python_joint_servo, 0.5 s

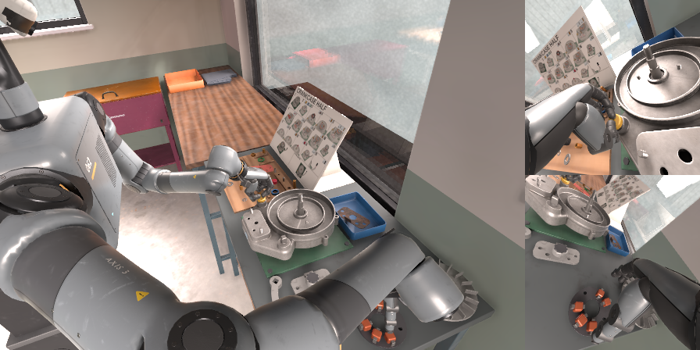R joints 59 72 -73 82 118 -44 -50, 618 -327 103, 0 -2 -100, 56 83 -1, 96, tips 17 -13 122, 29 106 123, 6 107 125, -13 40 66. L joints 8 22 -41 118 -13 -95 67, 489 124 97, 1 0 -100, -92 -39 -1, 0, tips 18 -38 106, 25 -55 107, 6 -44 75, -13 -40 67. Torso joints 762. Base. Camera 286 -575 702, 24 78 -58, 93 -35 -8
right.servo_j([1.029, 1.260, -1.282, 1.434, 2.064, -0.763, -0.876])
right.gripper.move(0.096)
right.move_thumb(0.017, -0.013, 0.122)
right.move_index(0.029, 0.106, 0.123)
right.move_middle(0.006, 0.107, 0.125)
right.move_ring(-0.013, 0.040, 0.066)
left.servo_j([0.144, 0.380, -0.713, 2.059, -0.224, -1.652, 1.164])
left.gripper.move(0.000)
left.move_thumb(0.018, -0.038, 0.106)
left.move_index(0.025, -0.055, 0.107)
left.move_middle(0.006, -0.044, 0.075)
left.move_ring(-0.013, -0.040, 0.067)
torso.move(0.762)
base.move(0.000, 0.000, 0.000)

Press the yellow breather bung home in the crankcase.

right.servo_j([1.034, 1.241, -1.281, 1.407, 2.065, -0.775, -0.881])
right.move_index(0.029, 0.106, 0.124)
right.move_ring(-0.013, 0.040, 0.067)
left.servo_j([0.135, 0.381, -0.722, 1.993, -0.220, -1.598, 1.180])
left.move_thumb(0.019, -0.043, 0.104)
left.move_index(0.025, -0.050, 0.106)
left.move_middle(0.006, -0.044, 0.072)
left.move_ring(-0.013, -0.040, 0.064)
torso.move(0.761)
